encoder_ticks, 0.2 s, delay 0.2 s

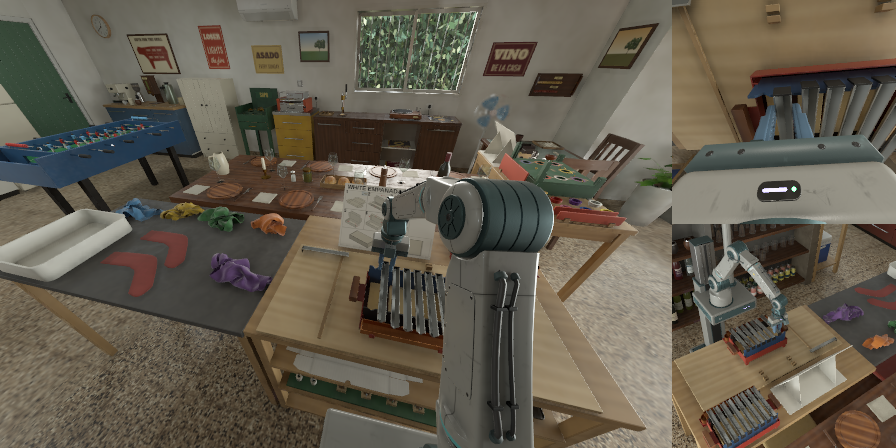R joints -5 29 8 98 -3 56 15, 558 106 163, -5 2 -100, -2 -100 -1, 23. Torso joints 519. Base. Camera 10 167 726, 79 16 -59, 20 -98 0
1989,2376,2142,3162,2014,2686,2224,23,519,0,0,2048

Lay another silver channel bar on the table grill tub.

1984,2387,2137,3167,2005,2678,2229,10,519,0,0,2048
